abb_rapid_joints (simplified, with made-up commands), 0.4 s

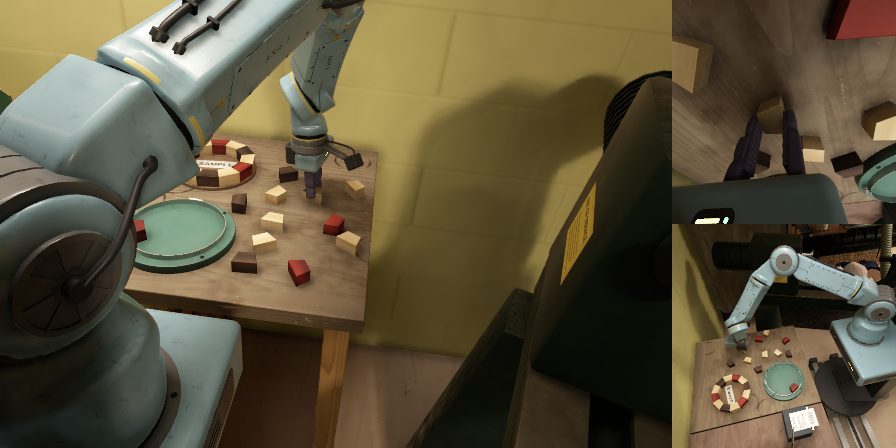R joints 26 65 26 87 -60 48 -66, 626 -121 27, -2 -9 -100, -98 20 0, 24. Torso joints 481. Camera -157 -213 513, 81 4 -58, 11 -99 8
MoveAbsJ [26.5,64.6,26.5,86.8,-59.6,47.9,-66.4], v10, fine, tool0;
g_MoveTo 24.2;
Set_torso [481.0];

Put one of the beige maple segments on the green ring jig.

MoveAbsJ [25.7,62.1,26.4,89.2,-58.3,47.9,-62.3], v30, fine, tool0;
g_MoveTo 0.4;
